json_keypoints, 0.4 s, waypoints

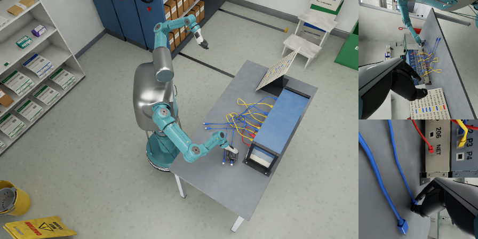R 515 -426 814, -10 -61 -78, 99 -16 0, 1, tips 15 35 124, 16 58 126, 7 44 68. L 412 348 1192, 64 1 -76, -1 100 0, 15, tips 15 -26 124, 15 -68 125, 6 -44 74. Base. Camera 260 -1094 2526, -5 52 -85, 100 -4 -9
{"right": {"points": [526.4, -352.1, 908.0, 504.3, -424.0, 813.9, 525.4, -427.4, 813.9], "thumb": [14.9, 35.0, 123.8], "index": [15.7, 58.4, 125.6], "middle": [6.7, 44.2, 68.2]}, "left": {"points": [334.9, 347.3, 1283.6, 412.1, 365.6, 1191.9, 412.4, 330.7, 1191.8], "thumb": [15.0, -25.8, 124.4], "index": [15.1, -67.9, 125.4], "middle": [6.4, -43.8, 73.9]}, "base": [0.0, 0.0, 0.000]}

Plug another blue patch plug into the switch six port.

{"right": {"points": [526.0, -351.2, 918.0, 504.2, -423.1, 823.9, 524.1, -426.3, 823.9], "thumb": [18.1, 61.7, 112.4], "index": [21.5, 30.5, 112.7], "middle": [6.7, 44.3, 63.4]}, "left": {"points": [335.0, 347.2, 1283.7, 412.3, 365.6, 1192.0, 412.5, 330.4, 1191.9], "thumb": [15.0, -25.9, 124.4], "index": [15.0, -67.6, 125.4], "middle": [6.3, -43.8, 73.8]}}
